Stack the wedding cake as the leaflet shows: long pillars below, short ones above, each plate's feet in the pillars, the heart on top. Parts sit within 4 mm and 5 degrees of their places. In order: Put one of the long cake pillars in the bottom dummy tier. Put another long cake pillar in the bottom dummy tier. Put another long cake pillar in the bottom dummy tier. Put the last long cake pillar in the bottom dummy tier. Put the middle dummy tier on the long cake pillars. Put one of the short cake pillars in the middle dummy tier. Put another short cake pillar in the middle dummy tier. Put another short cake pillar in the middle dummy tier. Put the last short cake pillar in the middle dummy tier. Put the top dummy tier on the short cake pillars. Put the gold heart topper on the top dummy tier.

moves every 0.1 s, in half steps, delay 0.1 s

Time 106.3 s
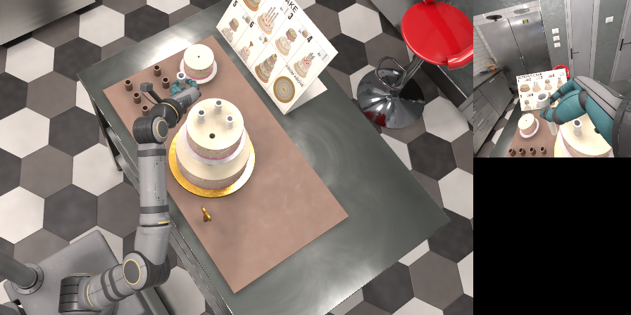C568 R492788417480557580597500523006t513525604i513549606m506537553e474798302

R576470422
R575506424
R562550440
R542582460t502510497i502491497e533542436
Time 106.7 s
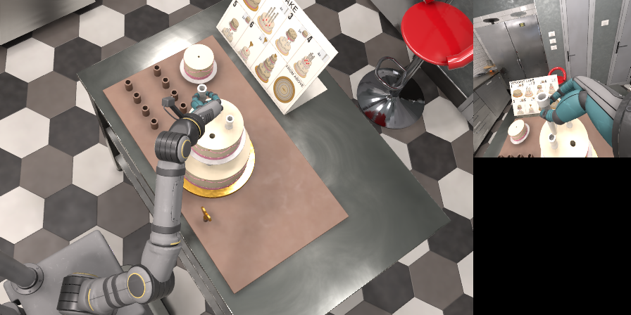C568 R506782403480557580597500523006t513525604i513549606m506537553e477801294

R520588478
R509576491
R503550497
R503532499
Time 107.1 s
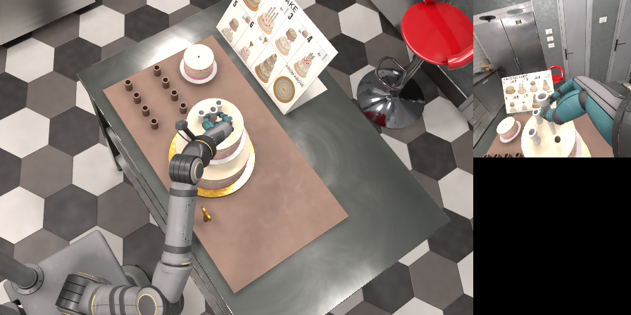C568 R511796398481557580597500523006t514525604i514550606m506537553e482807284

R503516499
R500510500
R500504500
hold
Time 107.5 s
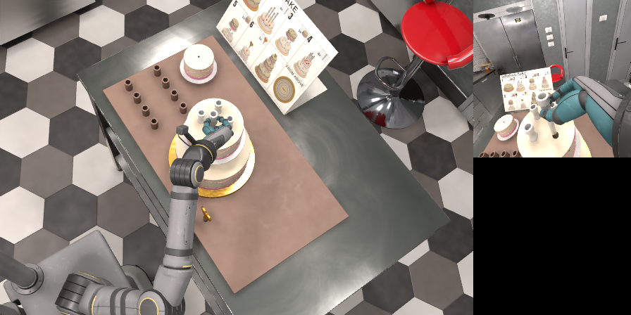C568 R511801398480557580597500523006t514525604i514550606m506537553e483809282

hold
R503506499497500501500
R503512497497500503500
R503522497
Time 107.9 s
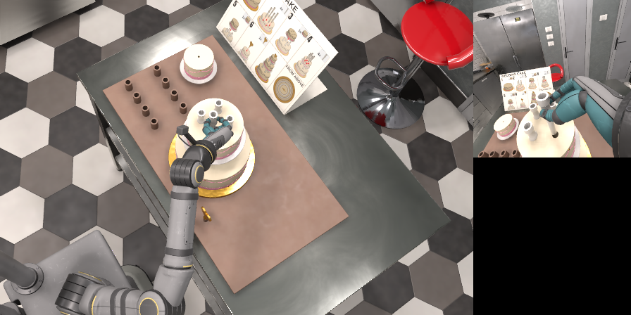C568 R511802398480557580597501523006t514525604i514550606m506537553e483809282

R503528497
R503540499
R503550499
R503562499
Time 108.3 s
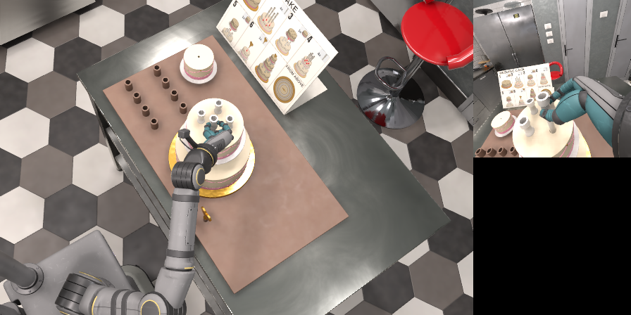C568 R512808398480558579597502523006t514525604i514550606m506537553e483810281

R503570499
R503564499
R500548500
R500526500
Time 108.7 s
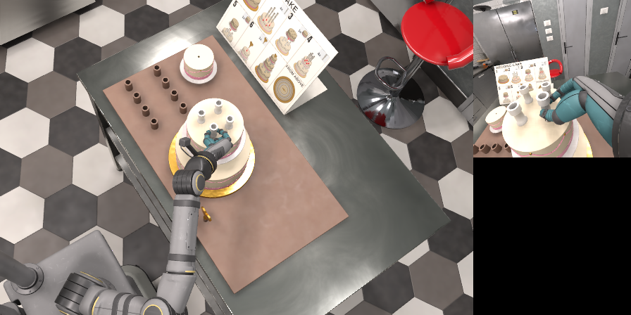C568 R512819398480558579597502524006t514525604i514550606m506537553e484813278

hold
hold
hold
Rt501508498i500492498
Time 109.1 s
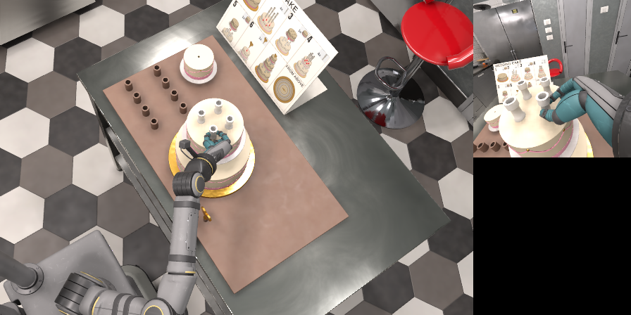C568 R512822398480558579597502524006t514525604i514550606m506537553e484813277

Rt500503499i500497499
Rt500499500i500501500
Rt500498500
Rt500498500i500502500
Rt500498500i500502500
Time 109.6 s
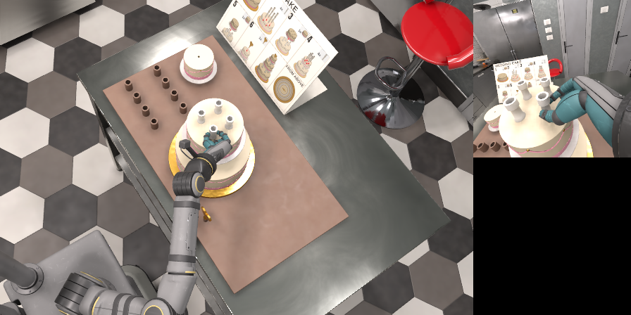C568 R512822398480558579597502524009t514523604i514552606m506537553e484813277

Rt500495500i500507500m500500502
Ri500507499m500499505
Rt499498500i499505499m500500505
Rm500500505
R501498498i499501500m499500505
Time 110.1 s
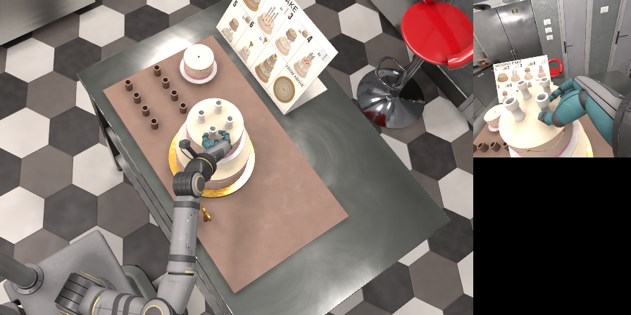C568 R512822398480558579597502524016t513519604i514558605m506537557e484813277

R503492488
R506482476
R510464463
R510446458m500500501
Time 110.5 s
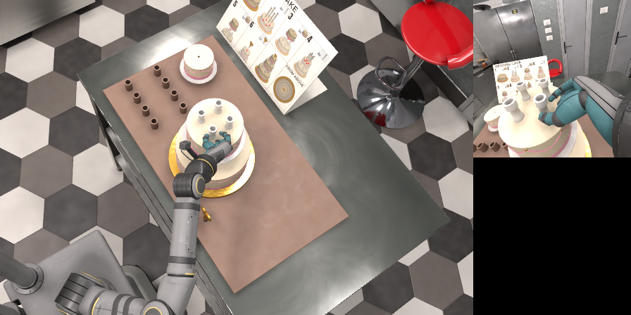C568 R512820396480558579597502523016t513519604i513559605m505536561e484814276

R498428486
R481422522
R466436557
R464458567
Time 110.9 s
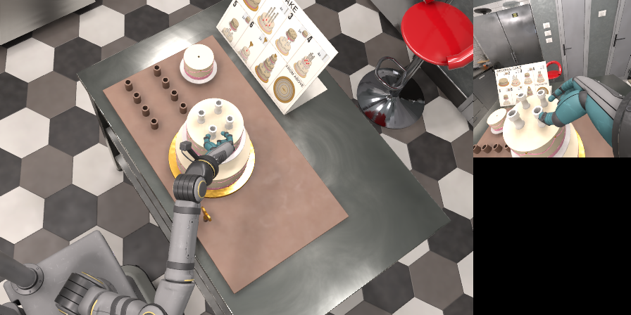C568 R512809393480558579597502523016t513519604i513559605m505536562e483811276

R470478557
R480488539
R489494519
R497496507
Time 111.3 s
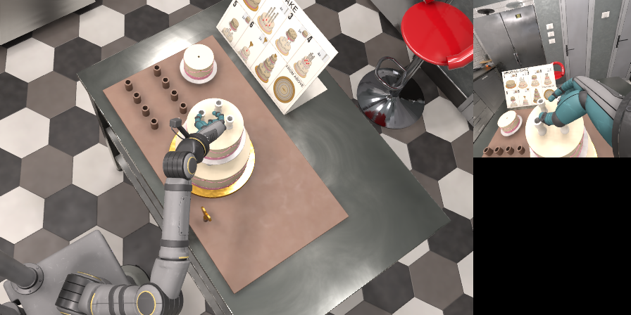C568 R506803403480558579597502524016t513519604i513559605m505536562e481806286

hold
hold
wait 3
R500502500
hold
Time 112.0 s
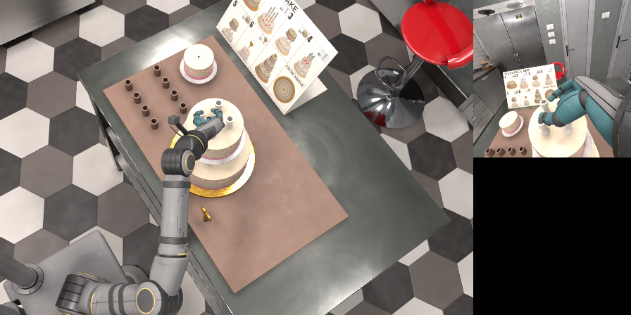C568 R506803404480558579597502523016t513519604i513559605m505536562e481806287

hold
R503500499
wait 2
B503503500
B512512500
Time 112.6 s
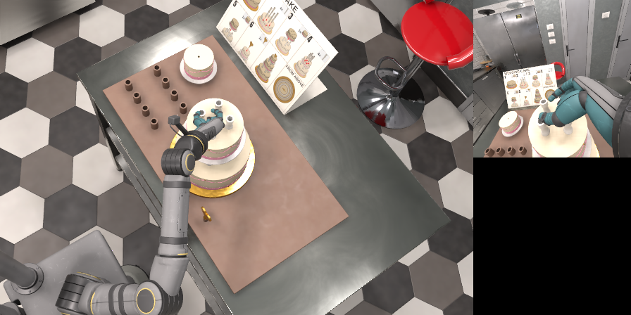C568 R506803404480558579597502523016t513519604i513559605m505536562e481806287

B523523500
B532532500
B536536500
B534534500
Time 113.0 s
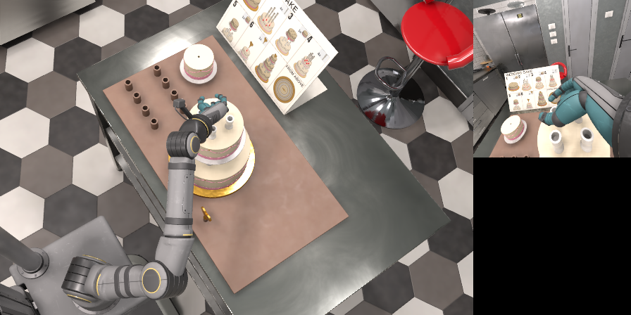C568 R509803418480558579597502523016t513519604i513559605m505536562e484806298

B526527500
B515515500
hold
hold
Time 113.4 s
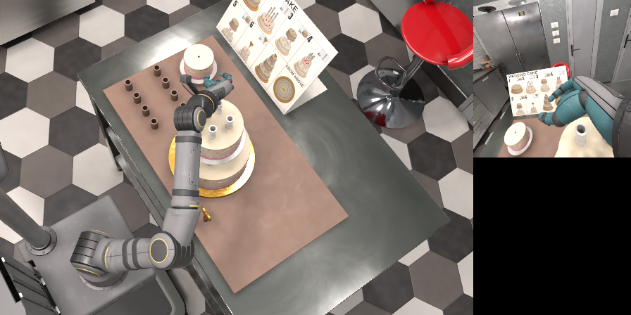C568 R512804432480558579597502523016t513519604i513559605m505536562e487806314

hold
hold
hold
hold
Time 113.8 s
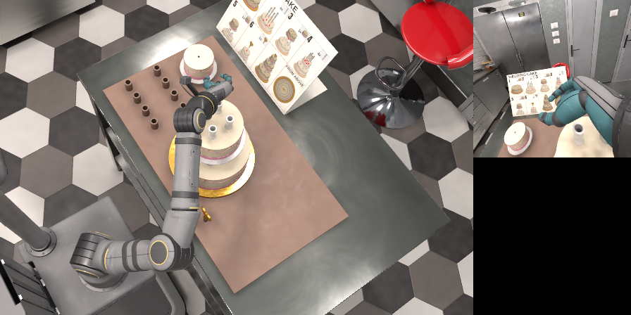C568 R512803431480558579597502523016t513519604i513559605m505536562e487806313

R499500502
R495500515500502500500
R487506534502506501500
R479522556504512502500
R472544573504516500500
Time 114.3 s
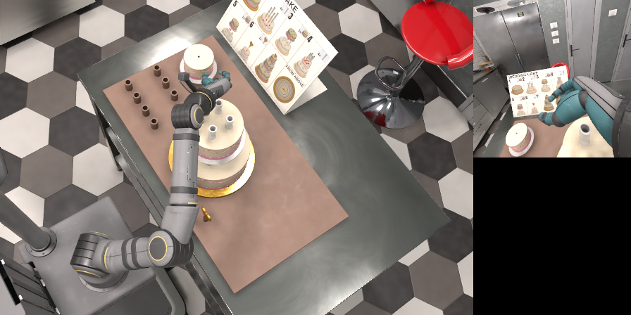C568 R510804435481557580598502521016t513519604i513559605m505536562e486805316

R470570578504520500500
R471590575506520501500
R473602571506522501500e492504568
R475604567506520501500e496518577
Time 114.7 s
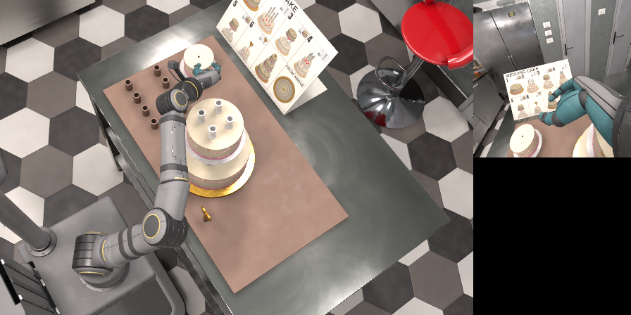C568 R505817449491555583600502510016t513519604i513559605m505536562e483801326

R475606567506520501500e500528585
R476608564506520501500e499538587
R476610559505522502500e496546588
R478614554505522502500e492556586
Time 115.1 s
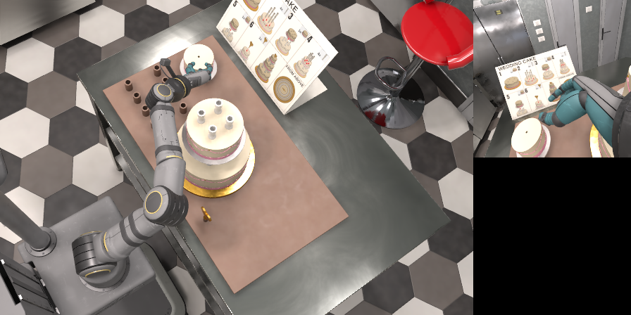C568 R501837462501552586600503497016t513519604i513559605m505536562e483806341

R482616547506520501500e490560581
R484614541504520500500e488566578
R489596539504516500500
R496574540502512501500
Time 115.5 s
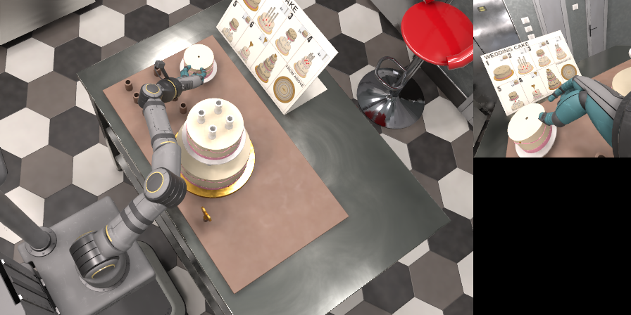C568 R497860472513549586598504483016t513519604i513559605m505536562e480820360

R501544531
R503524523
R503508512
R502504505
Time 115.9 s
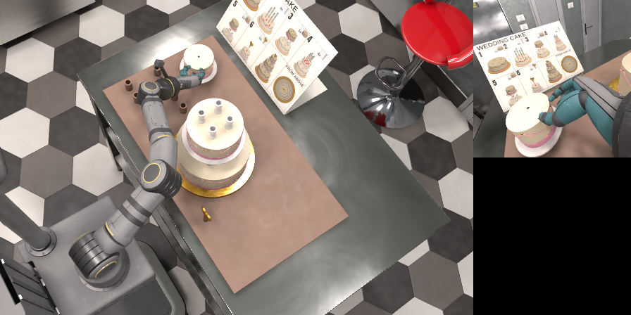C568 R497867477515549586598504481016t513519604i513559605m505536562e478825365

R502500501
hold
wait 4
R501496498
hold
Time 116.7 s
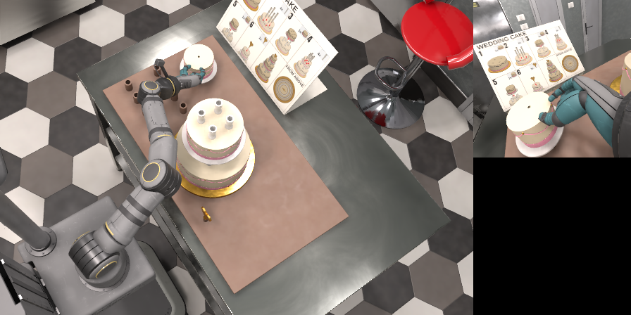C568 R497867477515549586598504481016t513519604i513559605m505536562e477826366

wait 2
Ri500501500
Rt500494501i500508500m500501503
Rt499479501i500523498m499511521
Rt498462494i502538491m498539534
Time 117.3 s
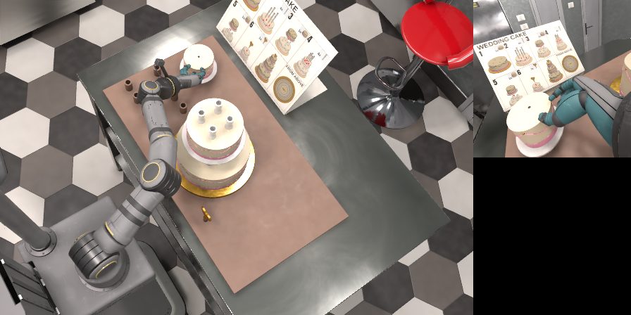C568 R497867477515549586598504481027t512513606i513568605m505538568e477826366

Rt499459486i502538487m498566526
Rt501468484i503529486m499565508
Rt500483488i504515491
Rt502493494i503507495m501516494
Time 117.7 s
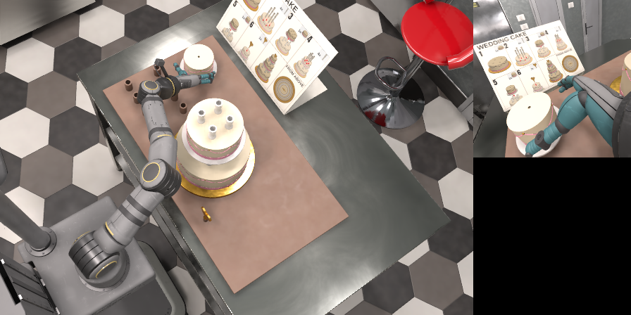C568 R497867477515549586598504481081t512473594i515606593m503602595e477826366

Rt501498498m501505497
R503500499t501502502i501498502m500497503
R503504508i500499501m500499501
R505510518t500508505i500495504m500496502
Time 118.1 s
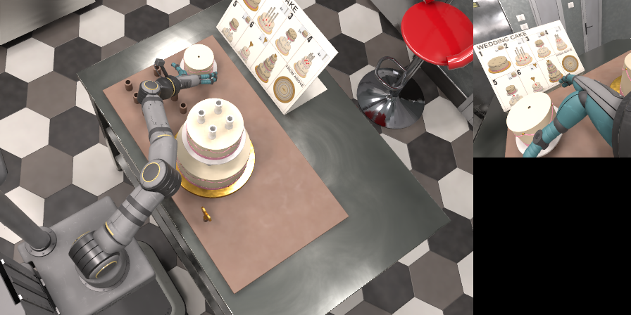C568 R497867477515549586598504481081t513470591i518609591m503609592e477826366

R505516528502500501500t500503502i500497503m500497502
R507518534t500505503i500496503
R507518534t500497498i500499501m500499501
R509516530t500501500i500497502m500499500
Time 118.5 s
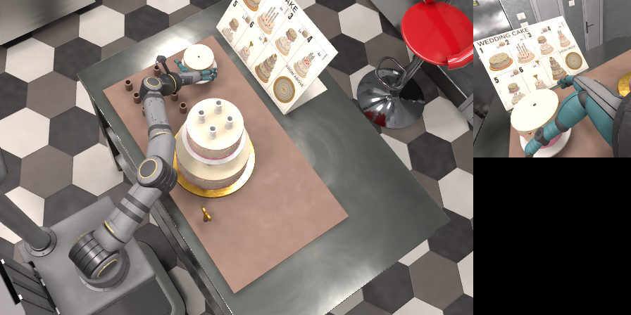C568 R498870483515548586598504481081t513475594i518605594m503606595e475830370

R507514525t500508505i500492504m500496502
R506512520t500499500i500499501m500500501
R503506512t500504502i500497501m500498501
Rt500495497i500505497m500502499
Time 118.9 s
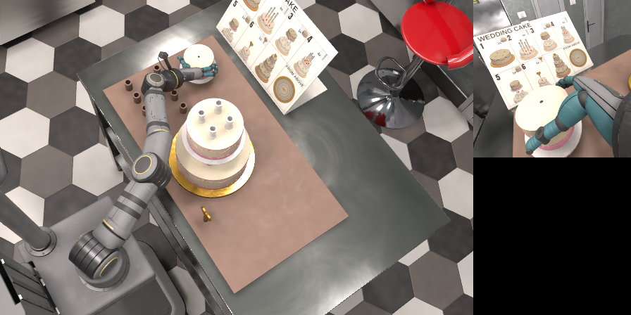C568 R499873488515548586598504481081t513477596i518601596m503604596e470835374

hold
Rt500498499i500500501m500499502
Rt500502502i500497503m500496504
Rt500503503
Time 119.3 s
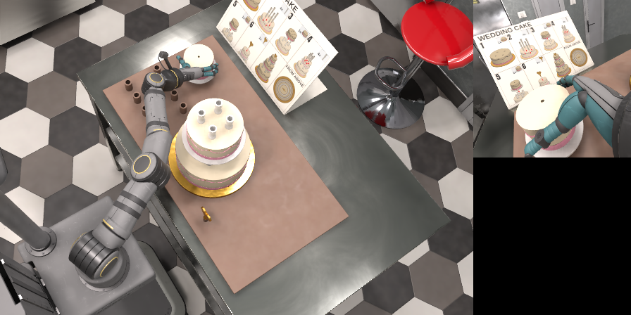C568 R499873488515548586598504481081t513475594i518603595m503604596e470836375

Rt500503503i500495504m500494504
Rt500503502i500494504m500494504
Ri500493504m500494503
Rt500503501i500492504m500494503
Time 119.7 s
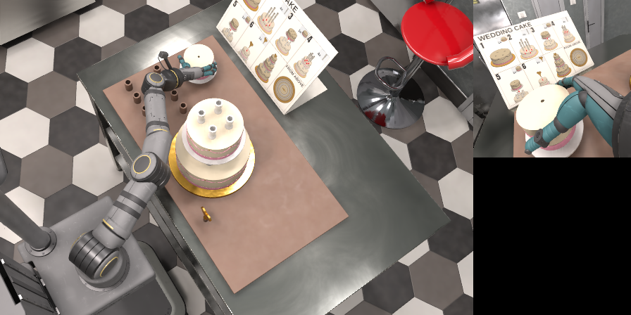C568 R499873488515548586598504481081t513479598i518596600m503596602e470836375

Rt500504502i500498501m500494503
Rt500504502m500495503
Rt500503502m500495502
Rt500504502m500500499
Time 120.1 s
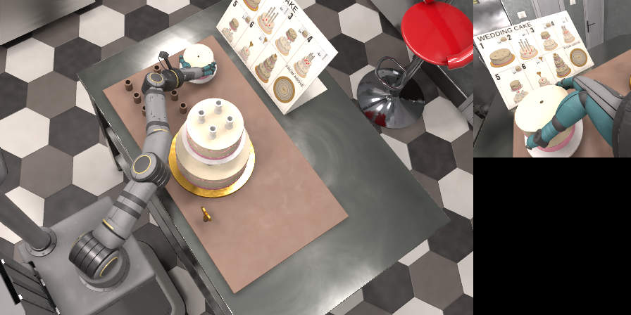C568 R499873488515548586598504481081t513483600i518595601m503592604e470836375

Rt500504502m500500499
Rt500505502i500496502m500497501
Rt500515504i500488504m500491502
Rt501526504i499481505m500486502
Rt501530504i499479505m500486502
Rt501530504m500486502
Rt501530504
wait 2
R500488500
